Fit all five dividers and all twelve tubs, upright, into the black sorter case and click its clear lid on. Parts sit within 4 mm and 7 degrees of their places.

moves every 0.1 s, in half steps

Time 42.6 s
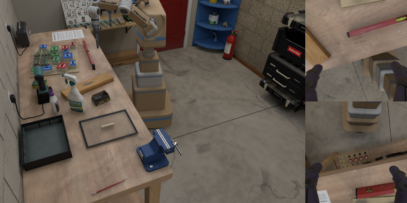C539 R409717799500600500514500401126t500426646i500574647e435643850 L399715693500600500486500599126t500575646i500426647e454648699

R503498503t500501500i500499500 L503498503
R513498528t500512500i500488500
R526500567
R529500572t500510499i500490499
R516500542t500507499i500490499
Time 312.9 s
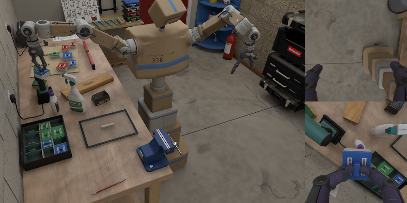C539 R344692558500600500587500452006t500490645i500512645e404643587 L641705586500600500409500459126t500575646i500426647e620638638

B505500500
hold
hold
hold
hold
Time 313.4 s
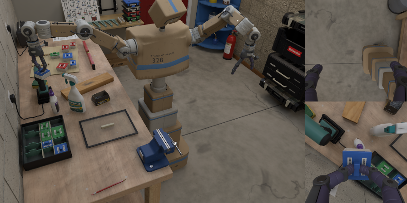C539 R344692557500600500587500452006t500490645i500512645e404643585 L642704586500600500409500459126t500575646i500426647e621638637

R507508494500504500500
R513522483500510500500
R517540470500518500500
R521554459500524500500
R527560448500528500500
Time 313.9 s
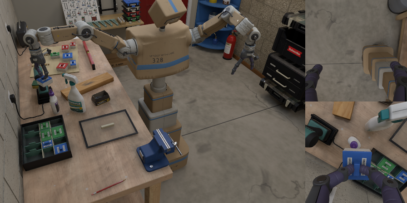C539 R348702550500600500580500440006t500490645i500512645e405644583 L642705586500600500409500459126t500575646i500426647e621638637

R531558443497532501500
R533548440497534501500
R533542438498536499500
R535556434498536499500
R533576433498538499500
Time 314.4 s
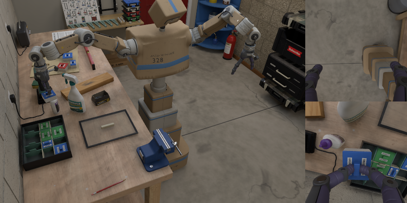C539 R356717533500600500558500418006t500490645i500512645e407650574 L642705586500600500409500459126t500575646i500426647e621638637

R532582437498536499500
R530584443497532501500
R521580461497522501500
R511574481
R504558495498504499500
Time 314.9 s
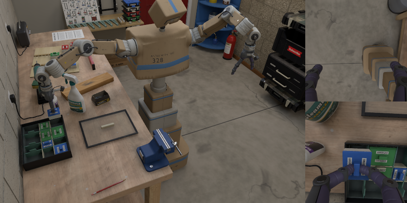C539 R362739522500600500540500409006t500490645i500512645e406661567 L642705586500600500409500459126t500575646i500426647e621638637

R501540503
R501518503
hold
hold
R502494505
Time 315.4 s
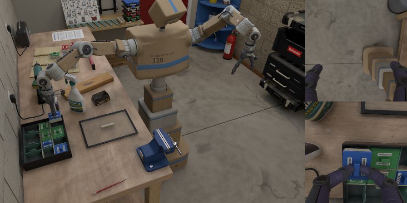C539 R362743522500600500540500408006t500490645i500512645e405664567 L642705586500600500409500459126t500575646i500426647e621638637

hold
hold
R500500500
R498504495
R497508497
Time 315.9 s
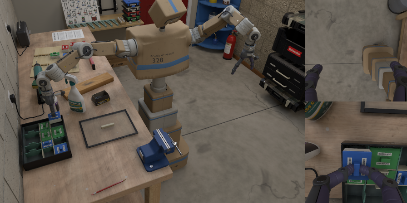C539 R361744521500600500540500408006t500490645i500512645e405665566 L642705586500600500409500459126t500575646i500426647e621638637

R500510500
R501518503
R502524505
R502532505
R501536503
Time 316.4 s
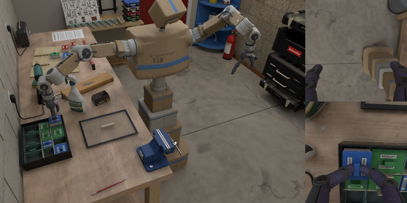C539 R361751521500600500540500408006t500490645i500512645e404669566 L642704586500600500409500459126t500575646i500426647e621638637

R501536503
R501532504
R503522503
R503510503
R502502505
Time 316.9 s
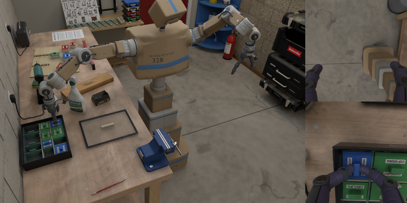C539 R361758521500600500540500408006t500490645i500512645e403673565 L642705586500600500409500459126t500575646i500426647e621638637

hold
hold
Rt500516492i500476488
Rt500505498i500491497
Rt500499500i500501500
Rt500497500i500503500
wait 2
R502496505
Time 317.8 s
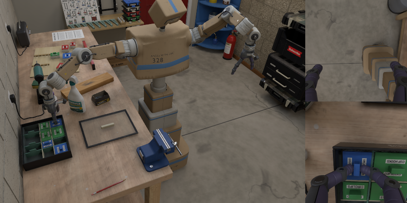C539 R361758521500600500540500408011t500487645i500515645e403673565 L642705586500600500409500459126t500575646i500426647e621638637

R502482505t500498500
R502464505
R502438505
R500418506
R493408519499502504500t500498501
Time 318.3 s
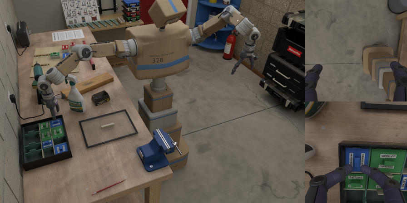C539 R361747521500600499540499408013t500486645i500515646e404667566 L642705586500600500409500459126t500575646i500426647e621638637

R482408536498504506500i500501501
R473404556497506508500t500498501
R464402568498506510500
R464410568498506512500
R470424559498506510500t500499500
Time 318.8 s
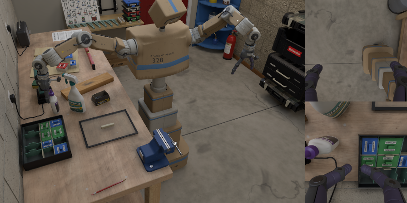C539 R353725533493600496536499407016t500483646i500516647e403652576 L642704586500600500409500459126t500575646i500426647e621638637

R479442546499506508500
R486460531
R493478519501502503500
hold
R501496504
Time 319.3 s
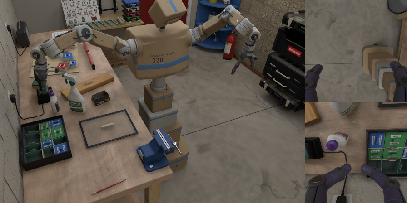C539 R349716540489599496533500406017t500483646i500516647e404648581 L642705586500600500409500459126t500575646i500426647e621638637

hold
hold
B497502500
B490505500
B482509500
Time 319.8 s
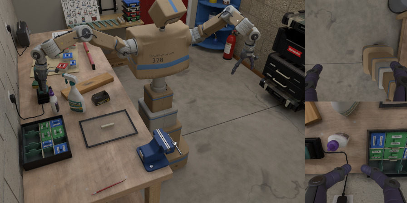C539 R349716541489599496533500406017t500483646i500516647e404647583 L642705587500600501409500459126t500575646i500426647e621638639

B474512500
B467516499
B460519499
B454522499
B447525499
